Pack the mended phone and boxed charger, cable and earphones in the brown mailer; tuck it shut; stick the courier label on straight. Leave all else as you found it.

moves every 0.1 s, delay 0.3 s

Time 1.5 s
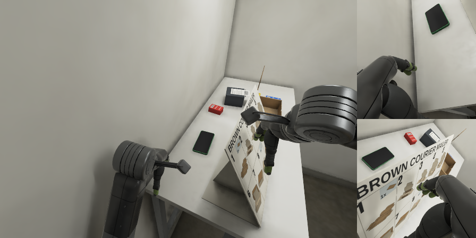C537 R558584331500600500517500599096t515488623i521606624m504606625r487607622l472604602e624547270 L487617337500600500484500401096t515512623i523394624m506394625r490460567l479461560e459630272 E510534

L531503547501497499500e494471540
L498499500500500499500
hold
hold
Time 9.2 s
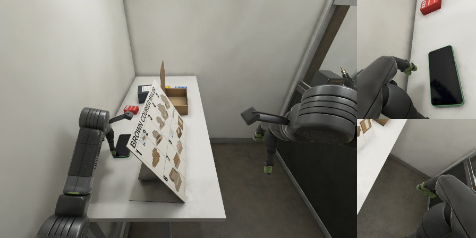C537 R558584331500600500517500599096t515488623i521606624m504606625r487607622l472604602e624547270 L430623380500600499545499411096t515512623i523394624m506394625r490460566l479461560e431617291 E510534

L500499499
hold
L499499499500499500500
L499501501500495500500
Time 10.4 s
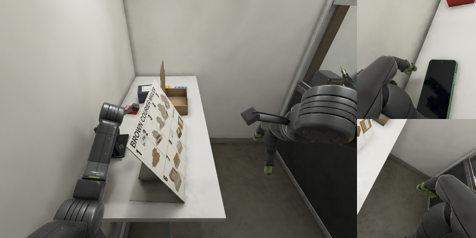C537 R558584331500600500517500599096t515488623i521606624m504606625r487607622l472604602e624547270 L430628388501600500579500439096t515512623i523394624m506394625r490460566l479461560e441610300 E510534

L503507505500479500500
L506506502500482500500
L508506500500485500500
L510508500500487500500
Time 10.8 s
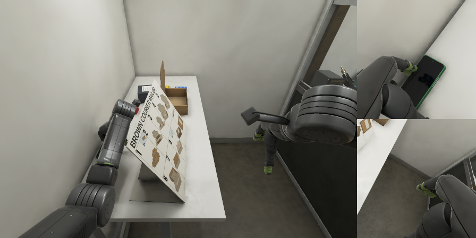C537 R558584331500600500517500599096t515488623i521606624m504606625r487607622l472604602e624547269 L430631391500600500594500466096t515512623i523394624m506394625r490460566l479461560e446605305 E510534

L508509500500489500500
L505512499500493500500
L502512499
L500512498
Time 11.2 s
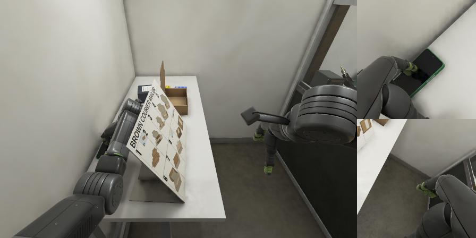C537 R558584331500600500517500599096t515488623i521606624m504606625r487607622l472604602e624547269 L433634392500600500599500488096t515512623i523394624m506394625r490460566l479461560e451598310 E510534

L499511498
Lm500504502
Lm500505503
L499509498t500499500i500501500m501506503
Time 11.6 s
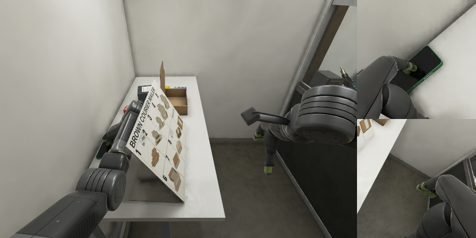C537 R558584331500600500517500599096t515488623i521606624m504606625r487607622l472604602e623547270 L434636393497600501600503492096t515512623i523394624m506391624r490460566l479461560e453596312 E510534

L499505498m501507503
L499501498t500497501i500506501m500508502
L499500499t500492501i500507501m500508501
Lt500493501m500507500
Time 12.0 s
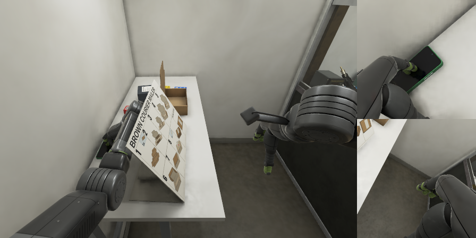C537 R558584331500600500517500599096t515488623i521606624m504606625r487607622l472604602e623547270 L434636393496600501600504492096t515512623i523395624m506391624r490460566l479461560e453596312 E510534

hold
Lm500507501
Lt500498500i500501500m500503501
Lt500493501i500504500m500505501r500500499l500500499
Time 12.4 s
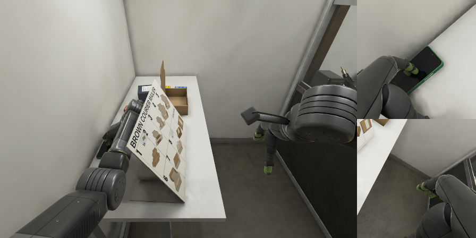C537 R558584331500600500517500599096t515488623i521606624m504606625r487607622l472604602e624547270 L434635392498600500600502492090t515504624i523402625m507395624r490460566l479461560e453596311 E510534

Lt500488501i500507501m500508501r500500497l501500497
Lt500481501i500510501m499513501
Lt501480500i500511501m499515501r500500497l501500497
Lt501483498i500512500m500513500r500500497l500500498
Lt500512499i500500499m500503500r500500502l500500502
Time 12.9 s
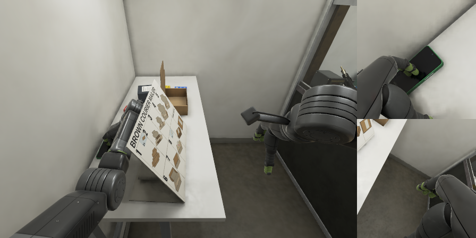C537 R558584331500600500517500599096t515488623i521606624m504606625r487607622l472604602e624547270 L434635392499600500600501492077t515495625i523407626m507399625r490460564l479461558e453596311 E510534

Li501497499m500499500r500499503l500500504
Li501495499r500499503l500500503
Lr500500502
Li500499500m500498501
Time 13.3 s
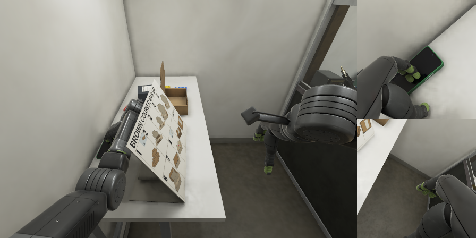C537 R558584331500600500517500599096t515488623i521606624m504606625r487607622l472604602e624547270 L434635392499600500600501492059t516486625i523413626m506412625r490460564l479461557e453596311 E510534

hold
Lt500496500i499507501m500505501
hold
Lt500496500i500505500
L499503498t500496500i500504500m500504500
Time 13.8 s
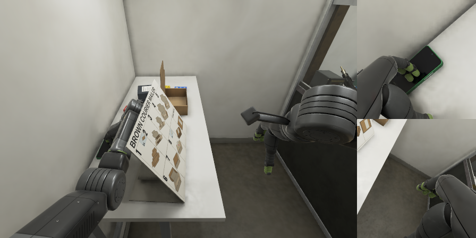C537 R558584331500600500517500599096t515488623i521606624m504606625r487607622l472604602e624547270 L434635392499600500600501492071t515496625i524410625m506411625r490460566l479461559e453596311 E510534

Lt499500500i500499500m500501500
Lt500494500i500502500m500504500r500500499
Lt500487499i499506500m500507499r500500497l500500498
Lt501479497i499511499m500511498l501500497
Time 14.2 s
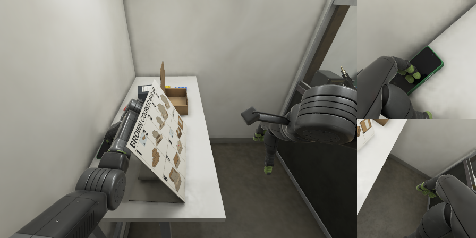C537 R558584331500600500517500599096t515488623i521606624m504606625r487607622l472604602e624547270 L434635392499600500600501492061t516491625i524415625m506415625r490460566l479461559e453596311 E510534

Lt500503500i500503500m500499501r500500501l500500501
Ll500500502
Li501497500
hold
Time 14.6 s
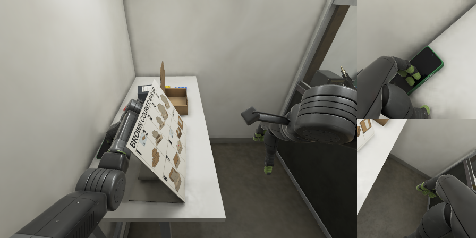C537 R558584331500600500517500599096t515488623i521606624m504606625r487607622l472604602e624547270 L434635392499600500600501492043t516478624i523418625m506422624r491460564l479461557e453596311 E510534

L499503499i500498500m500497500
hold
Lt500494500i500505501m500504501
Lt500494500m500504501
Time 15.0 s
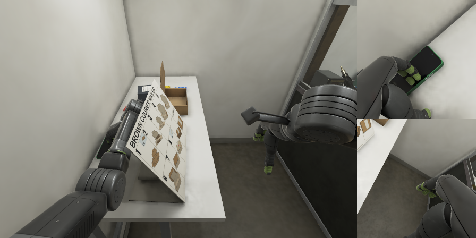C537 R558584331500600500517500599096t515488623i521606624m504606625r487607622l472604602e624547270 L434635392499600500600501492055t515488624i524418625m506419625r491460566l479461559e453596311 E510534

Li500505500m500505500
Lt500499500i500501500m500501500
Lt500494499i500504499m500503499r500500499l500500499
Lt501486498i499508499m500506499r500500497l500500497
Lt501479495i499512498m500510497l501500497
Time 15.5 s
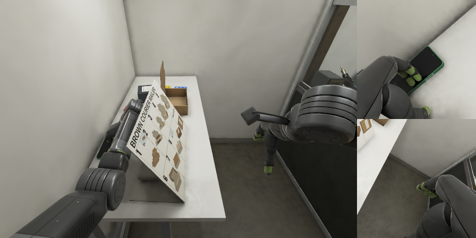C537 R558584331500600500517500599096t515488623i521606624m504606625r487607622l472604602e624547270 L434635392499600500600501492046t515483625i524421626m506423625r491460566l479461559e453596311 E510534

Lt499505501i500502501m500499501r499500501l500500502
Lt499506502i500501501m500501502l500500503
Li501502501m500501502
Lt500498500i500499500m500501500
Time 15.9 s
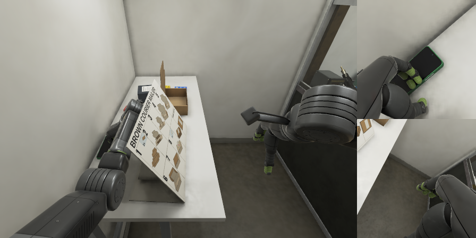C537 R558584331500600500517500599096t515488623i521606624m504606625r487607622l472604602e624547270 L434635392499600500600501492022t516467622i523429624m506430623r491460563l479461557e453596311 E510534

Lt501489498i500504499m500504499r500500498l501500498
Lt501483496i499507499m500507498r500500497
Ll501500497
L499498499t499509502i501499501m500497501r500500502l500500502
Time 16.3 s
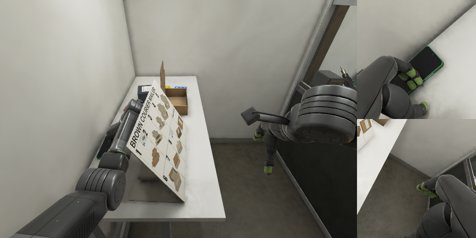C537 R558584331500600500517500599096t515488623i521606624m504606625r487607622l472604602e624547270 L434635392499600500600501492027t515472624i523430625m506430625r490460565l479461559e453596311 E510534

L498492499i501496501m500495502r500500502l500500502
L495489499t499516503i501492501m500491502r500500502
L493490499t500513501i500491501m500491501r500500501
L492494498t500505500i500496500m500497500
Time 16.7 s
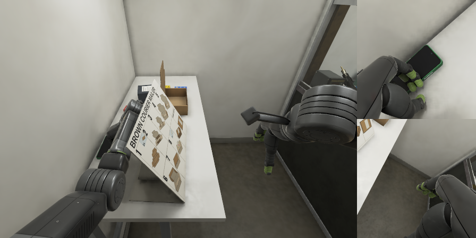C537 R558584330500600500517500599096t515488623i521606624m504606625r487607622l472604602e624547269 L434635392500600500600500492023t515471624i524433625m506432625r490460565l479461559e453596311 E510534

L492497497t500507500i500494500m500495500
L492499497t500502500i500498500m500498500
L493499498500498500500t500507500i500493500m500493500
L495499499t500503500i500498500m500497500
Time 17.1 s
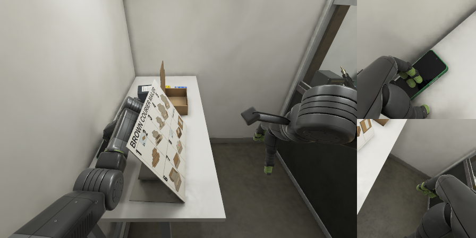C537 R558584331500600500517500599096t515488623i521606624m504606625r487607622l472604602e624547269 L432633392500600500600500492040t515481625i524426626m506426626r490460566l479461559e452596311 E510534

Lt500507500i500493500m500493500
Lt500511500i500489500m500489500
L499499499t500515500i500485500m500485500
Lt500515500i500487500m500485500
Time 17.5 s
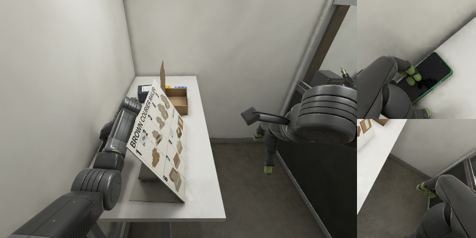C537 R558584331500600500517500599096t515488623i521606624m504606625r487607622l472604602e624547269 L429632391500600499600500493053t515487625i524419626m506419626r490460566l479461559e450596311 E510534

Li500491500
hold
hold
hold
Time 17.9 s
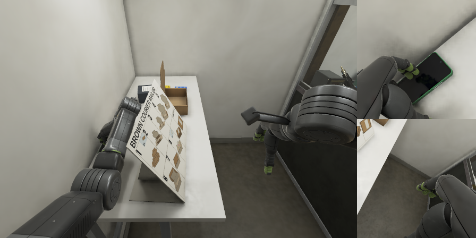C537 R558584331500600500517500599096t515488623i521606624m504606625r487607622l472604602e624547269 L429632391500600500600500493089t514505625i524401626m506401626r490460566l479461559e450596311 E510534

hold
hold
hold
L500498499
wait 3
Li499500500m500501500
Lt500502499i497498499m499517497
Lt501504499i495496499m499542483
Lt500505498i493495498m500550461
Lt500504499m501534456
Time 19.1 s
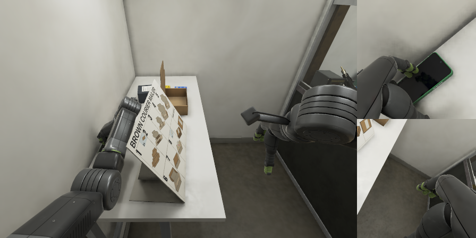C537 R558584331500600500517500599096t515488623i521606624m504606625r487607622l472604602e624547269 L429632391500600500600500493091t514506625i524400626m506400626r490460566l479461559e450596311 E510534

Li497499499m501513469
hold
Lm500501496
hold
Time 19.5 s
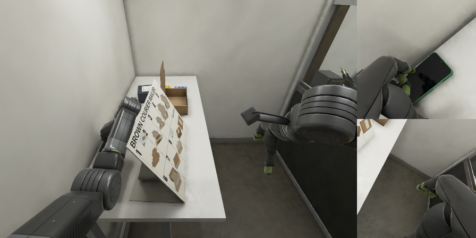C537 R558584331500600500517500599096t515488623i521606624m504606625r487607622l472604602e624547269 L429632391500600500600500493070t515511623i516397625m506454588r490460566l479461559e450596311 E510534

L497499497
L492499496
L488501496
L486503498
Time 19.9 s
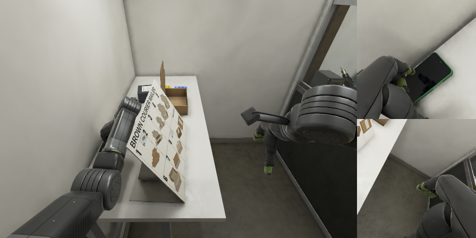C537 R558584331500600500517500599096t515488623i521606624m504606625r487607622l472604602e624547269 L429632391500600500600500493069t515512623i516399625m506457575r490460566l479461559e450596311 E510534

L489504499
L493506499
L497506499
L499505499
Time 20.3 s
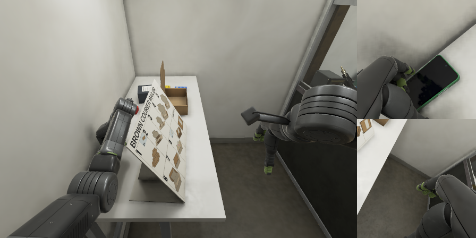C537 R558584331500600500517500599096t515488623i521606624m504606625r487607622l472604602e624547269 L424633390500600500600500493069t515512623i516399625m506457575r490460566l479461559e448598310 E510534

L502503499
L505502499
L509500499i500496499
L512499499i500496499
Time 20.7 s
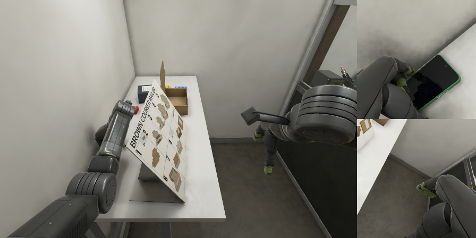C537 R558584331500600500517500599096t515488623i521606624m504606625r487607622l472604602e624547269 L423636390500600500600500493069t515512623i516398625m506457575r490460566l479461559e447598310 E510534

L515499499i500496499
L516499499
L513499499
L509499499i499500500
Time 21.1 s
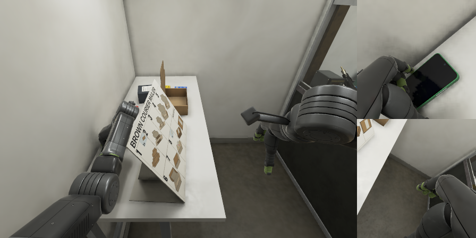C537 R558584331500600500517500599096t515488623i521606624m504606625r487607622l472604602e624547269 L428637390500600499600500493072t515512623i515393623m506457575r490460566l479461559e450598310 E510534

L504497499
L498495499
L494492500
L492489500i501501500
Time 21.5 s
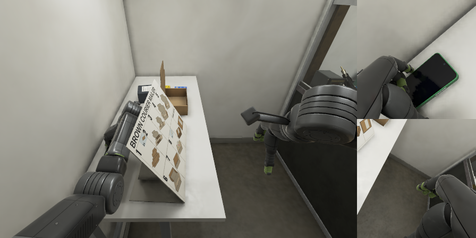C537 R558584331500600500517500599096t515488623i521606624m504606625r487607622l472604602e624547269 L432637390500600500600500493072t515512623i515393623m506457575r490460566l479461559e452598310 E510534

L493489500
hold
hold
hold
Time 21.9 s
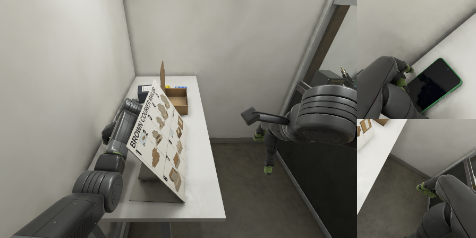C537 R558584331500600500517500599096t515488623i521606624m504606625r487607622l472604602e624547269 L430633391500600500600500493071t515512623i515395623m506457575r490460566l479461559e451597310 E510534

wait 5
Li502500501m500499509
Li505500501m499493529
Li507500501m499466546
Li506500501m500446538
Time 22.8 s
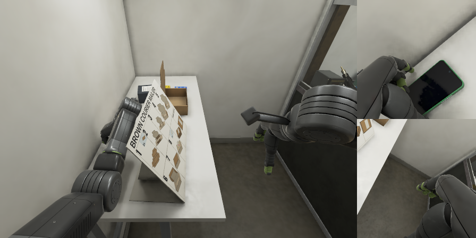C537 R558584331500600500517500599096t515488623i521606624m504606625r487607622l472604602e624547269 L429633391500600500600500493071t515512623i516394623m506457575r490460566l479461559e450597310 E510534

Lm501452518
Lm501470503
Lm501486499
hold
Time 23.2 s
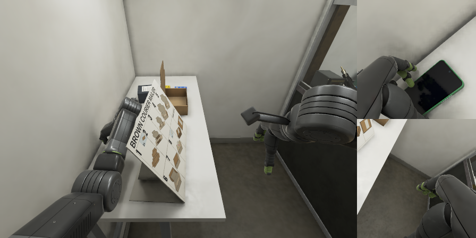C537 R558584331500600500517500599096t515488623i521606624m504606625r487607622l472604602e624547269 L429633391500600500600500493092t515512623i523394624m505414625r490460566l479461559e450597310 E510534

L498500499501498500500t500496501i500505501m500504499
L496505499501494500500m500505500
L496509499500493500500t500496501i500504501m500501500
L497512499m500501500
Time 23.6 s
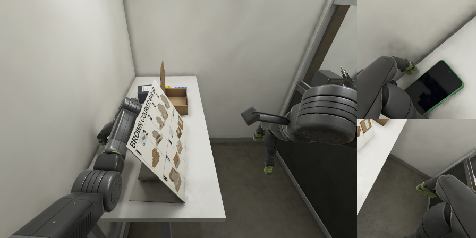C537 R558584331500600500517500599096t515488623i521606624m504606625r487607622l472604602e624547269 L429633391500600500600500494096t515512623i524394624m506394625r490460566l479461559e450597310 E510534

L499510499
hold
L500502499m500501501
L500502499
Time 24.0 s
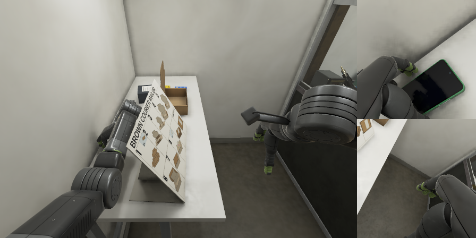C537 R558584331500600500517500599096t515488623i521606624m504606625r487607622l472604602e624547269 L428637391500600500600500501093t515507624i524399625m506398625r490460566l479461559e451595311 E510534

Lm500502501
Lt500495500i500505500m500507501
Lt500490500i500511500m500512500
Lt500488500i500511500m500513501
Lt500489500i500511500m500513501
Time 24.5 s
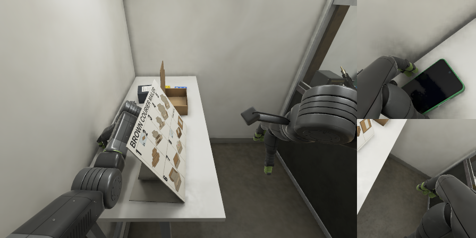C537 R558584331500600500517500599096t515488623i521606624m504606625r487607622l472604602e624547270 L428637391499600500600501501093t515507624i524400625m506398625r490460566l479461559e450596312 E510534

Lt500488500i500499500m500512500
Lt500499500i500497500m500512500
Lt501493500i500505500m500499500
Lt501484500i499510500m500503500r500500497l500500498
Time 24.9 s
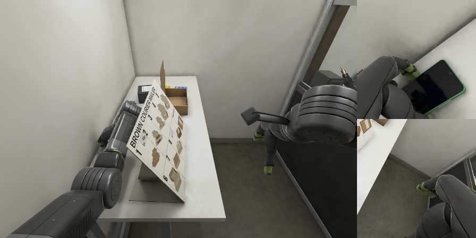C537 R558584331500600500517500599096t515488623i521606624m504606625r487607622l472604602e624547270 L428637391499600500600501501071t515496624i524412626m506408625r490460566l479461559e450595312 E510534

Lt502476498i499512499m500506499l501500497
Lm500508499r500500497
L499498499t502476497i499513499m500510499r500500497l501499497
L499489498t502477498
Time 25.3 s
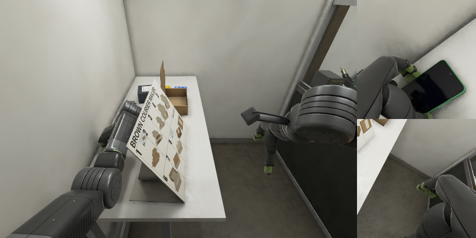C537 R558584331500600500517500599096t515488623i521606624m504606625r487607622l472604602e624547270 L428637391500600500600500501067t515494624i524412625m506411625r490460564l478461558e450595312 E510534

L499481498500504500500i499514500r500500497l500500498
L501478497500512500500r500499497l500500498
L502483496500519500500
L502488496500523500500r500499498l500499498e488521486
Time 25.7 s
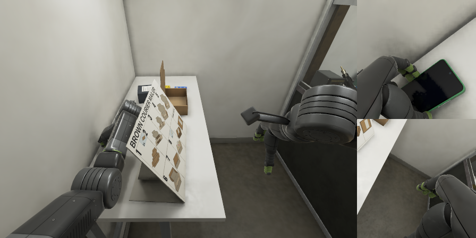C537 R558584331500600500517500599096t515488623i521606624m504606625r487607622l472604602e624547269 L428636390500600500600500500065t515492624i524412625m506412625r490460561l479460555e451596311 E510534

L502491496500524500500e486520486
L502493497500525500500r500499498e487517486
L502493497501524500500e487514487
L503493496500524500500r500499499l500499499
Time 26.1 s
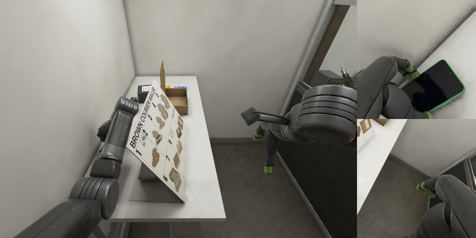C537 R558584330500600500517500599096t515488623i521606624m504606625r487607622l472604602e624547269 L429629390500600500597500476065t515493624i524412625m506412625r490459558l478460553e447602307 E510534

L502492496500524500500
L502491496500525499500
L502489495500524499500r499499499
L502487495500524500500
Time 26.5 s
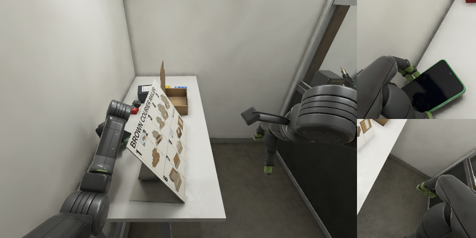C537 R558584331500600500517500599096t515488623i521606624m504606625r487607622l472604602e624547269 L430627388500600500582500443065t515493624i524412625m506412625r490458557l478459552e442609301 E510534

L502484495500524500500
L502482495501524500500
L503476494502523500500
L504465493503521500500
